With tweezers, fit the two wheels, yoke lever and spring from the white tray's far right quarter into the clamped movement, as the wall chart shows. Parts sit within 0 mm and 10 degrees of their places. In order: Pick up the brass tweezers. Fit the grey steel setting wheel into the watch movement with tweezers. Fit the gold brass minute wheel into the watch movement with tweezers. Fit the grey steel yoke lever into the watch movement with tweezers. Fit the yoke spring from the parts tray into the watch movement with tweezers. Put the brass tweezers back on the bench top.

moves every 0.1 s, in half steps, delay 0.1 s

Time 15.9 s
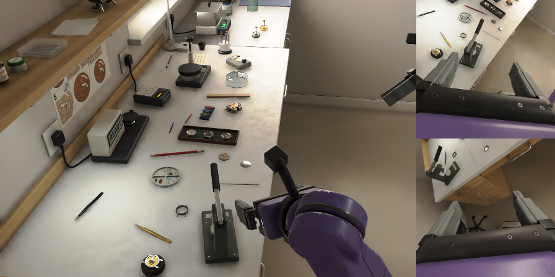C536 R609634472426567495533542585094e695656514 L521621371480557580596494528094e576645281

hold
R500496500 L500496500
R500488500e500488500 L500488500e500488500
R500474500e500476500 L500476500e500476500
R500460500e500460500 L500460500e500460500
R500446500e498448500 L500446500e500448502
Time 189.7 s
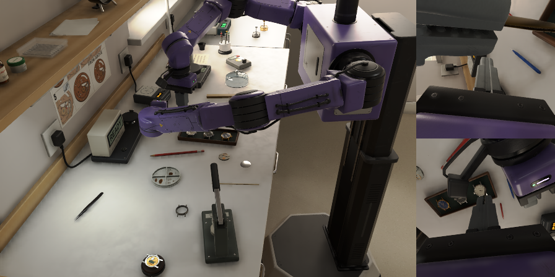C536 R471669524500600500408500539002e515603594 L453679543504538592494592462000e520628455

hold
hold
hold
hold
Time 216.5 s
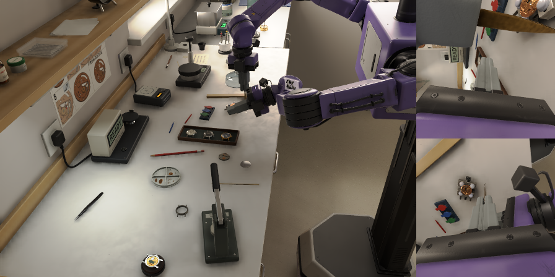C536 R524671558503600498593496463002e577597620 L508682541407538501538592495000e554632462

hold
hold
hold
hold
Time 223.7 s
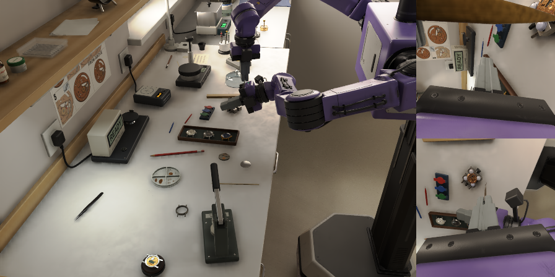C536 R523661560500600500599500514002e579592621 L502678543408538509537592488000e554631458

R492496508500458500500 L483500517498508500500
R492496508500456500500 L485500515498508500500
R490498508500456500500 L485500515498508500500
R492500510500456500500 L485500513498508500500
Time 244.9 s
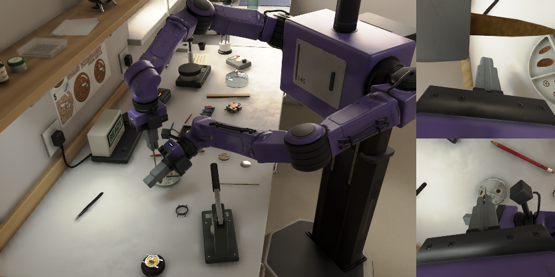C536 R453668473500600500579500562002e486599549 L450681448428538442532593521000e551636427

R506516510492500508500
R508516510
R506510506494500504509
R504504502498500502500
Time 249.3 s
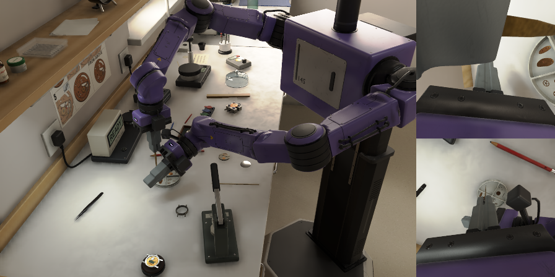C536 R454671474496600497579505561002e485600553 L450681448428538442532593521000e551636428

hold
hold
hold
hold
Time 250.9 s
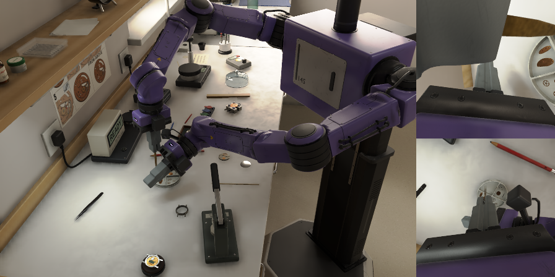C536 R454671474496600497579505561002e485600553 L450681448428538442532593521000e551636428

hold
hold
hold
hold
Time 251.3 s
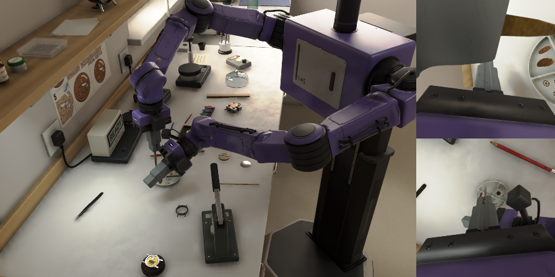C536 R454671474496600497579505561002e485600553 L450681448428538442532593521000e551636428

hold
hold
hold
R502500500500490500500
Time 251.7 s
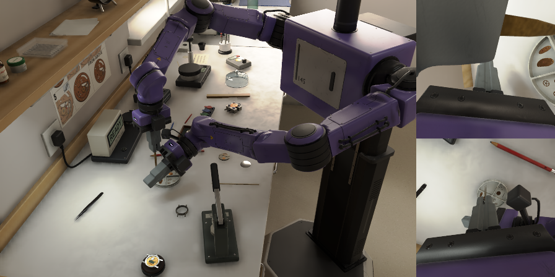C536 R454671474496600497579505561002e485600553 L450681448428538442532593521000e551636428

R502498502500480500500
R502498502500472500500
R502498502500472500500
R502498502500478500500
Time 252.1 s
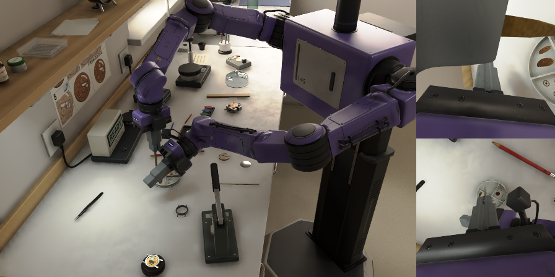C536 R454671474496600496573505568002e485600554 L450681448428538442532593521000e551636428

hold
hold
hold
hold
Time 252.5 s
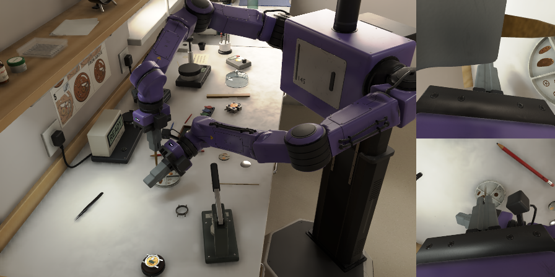C536 R454670474496600496568505573002e485600554 L450681448428538442532593521000e551636428

hold
hold
hold
hold
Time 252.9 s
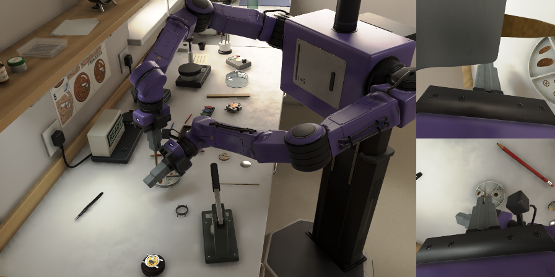C536 R454670475496600496568505573002e485600554 L450681448428538442532593521000e551636428

R502500500
R502502502498502502500
hold
hold
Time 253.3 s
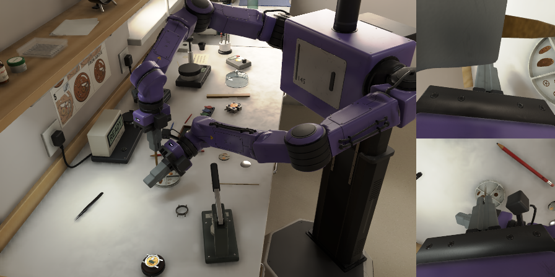C536 R454670475496600496568505573002e485600554 L450681448428538442532593521000e551636428

hold
hold
hold
hold
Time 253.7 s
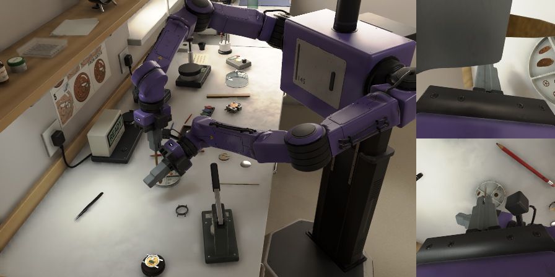C536 R454671475496600495568507573002e485600555 L450681448428538442532593521000e551636428

hold
hold
R500502500
hold
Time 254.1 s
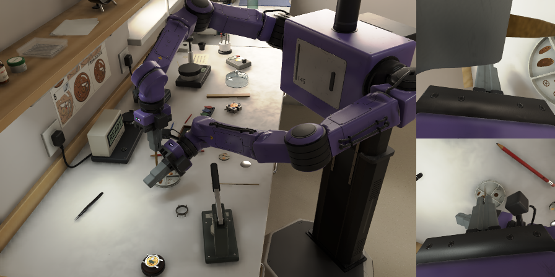C536 R454671475496600495568506573002e485600555 L450681448428538442532593521000e551636428

hold
hold
hold
hold
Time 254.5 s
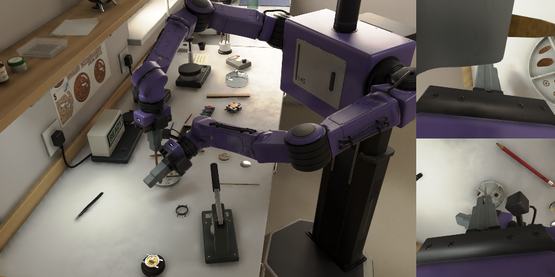C536 R454671475496600495568506573002e485600555 L450681448428538442532593521000e551636428

hold
hold
hold
R500500500500500500507
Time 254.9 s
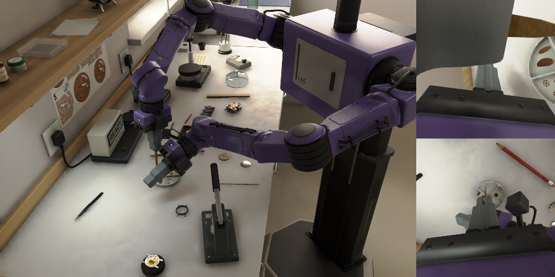C536 R454671475496600495568506573002e485600555 L450681448428538442532593521000e551636428

hold
hold
hold
hold
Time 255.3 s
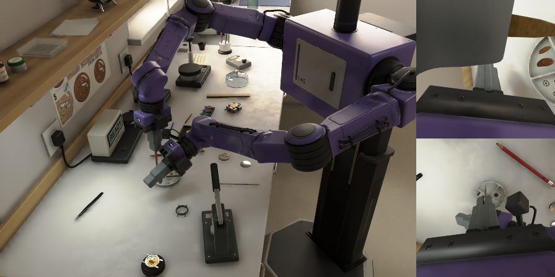C536 R454671475496600495568506573002e485600555 L450681448428538442532593521000e551636428

hold
hold
hold
hold
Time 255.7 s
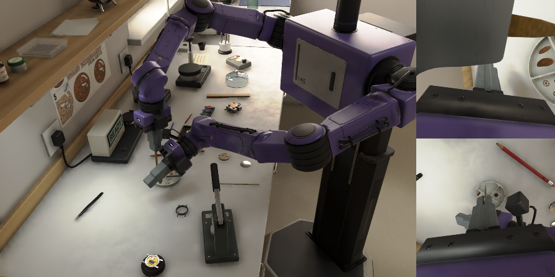C536 R454671475496600495568506573002e485600555 L450681448428538442532593521000e551636428

R500500500500500500506
hold
hold
hold
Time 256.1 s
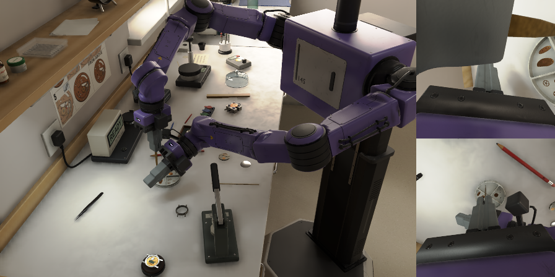C536 R454671475496600495568506573002e485600555 L450681448428538442532593521000e551636428

hold
hold
hold
hold
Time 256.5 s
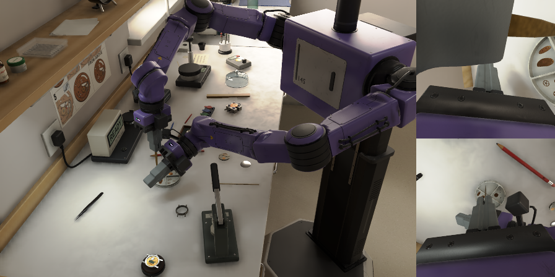C536 R454671475496600495568506573002e485600555 L450681448428538442532593521000e551636428

hold
hold
hold
R500500500500500500504
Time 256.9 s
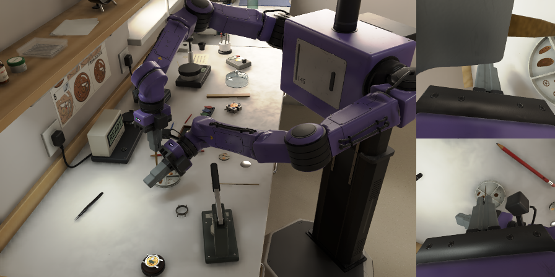C536 R454671475496600495568506573002e485600555 L450681448428538442532593521000e551636428

hold
hold
hold
hold
